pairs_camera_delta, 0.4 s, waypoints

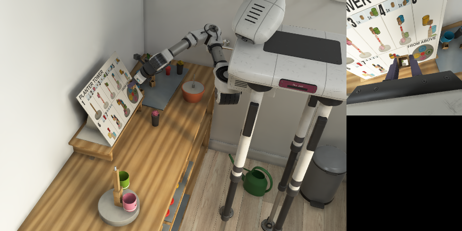R -207 -158 1853, -61 39 68, 40 -59 70, 27. Base. Camera 2164, 4 -75 -66

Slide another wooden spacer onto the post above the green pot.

position x=-19 y=+90 z=-111 rotation rx=+0.8 ry=-20.4 rz=-17.1 grip=-27 | base forward=+0 left=+0 turn_left=+0.0
